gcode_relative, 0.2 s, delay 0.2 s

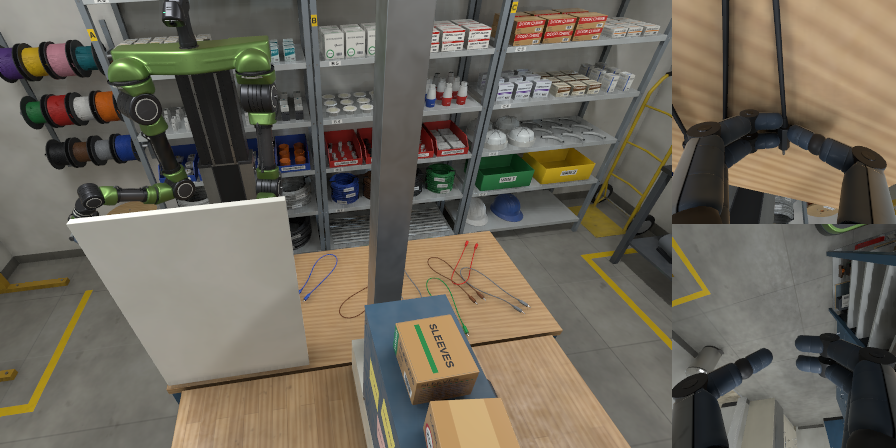R 300 -517 152, 22 -4 -97, 18 98 0, 22, tips 0 -20 129, 12 19 130, -12 19 131. L 472 50 3, -12 -2 -99, 30 -95 -2, 5, tips 0 12 127, 12 -10 129, -12 -11 130. Base. Camera 1510 340 1113, -78 8 -63, 13 99 -3

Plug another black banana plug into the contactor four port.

T1 G91 G1 X0.0 Y0.0 Z0.0 A0.0 B0.0 C0.0 S22.0
T2 G91 G1 X6.2 Y0.5 Z18.6 A4.5 B-6.4 C-8.9 S0.0
